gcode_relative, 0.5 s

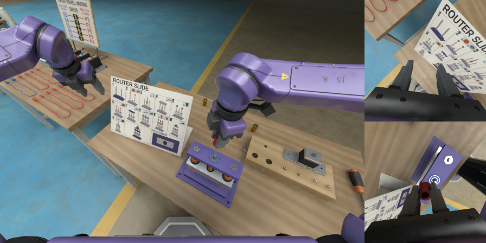R 356 -110 278, 1 0 -100, -98 -20 -1, 25. L 545 331 315, 34 6 -94, 18 -98 0, 51. Base. Head 0 50. Camera 127 0 637, 64 0 -77, 0 -100 0

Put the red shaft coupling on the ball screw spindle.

T1 G91 G1 X-9.6 Y1.2 Z2.8 A0.0 B0.0 C0.0 S20.3
